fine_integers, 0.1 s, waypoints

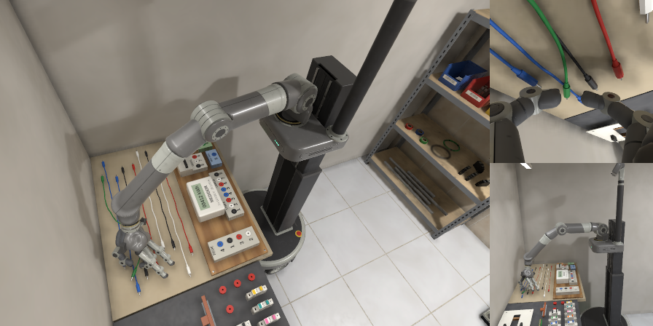R 780 231 892, 14 41 -90, -82 55 13, 25, tips 0 -25 158, 30 124 157, 0 23 160, -30 124 157. Base. Camera 661 668 1952, -34 -55 -76, -90 42 11
78016,23071,89213,-12722,24728,4439,2505,0,-2533,15765,3034,12435,15664,0,2302,15969,-3034,12449,15679,0,0,0

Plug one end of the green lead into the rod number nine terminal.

78915,24237,90270,-12523,24798,4328,2485,0,-2519,15778,3034,12418,15679,0,2302,15957,-3034,12458,15669,77,0,4
